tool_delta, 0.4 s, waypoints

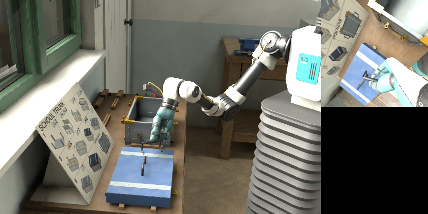R -3 626 1194, -25 36 -90, -13 91 40, 0, tips 15 34 125, 16 55 125, 7 44 66, -9 38 59, -20 38 54. Base. Camera 765, 2 38 92, 100 -4 0

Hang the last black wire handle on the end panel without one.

R517519468452519489499t502516495i503484493m500500500r500500499l500501500 B500500500
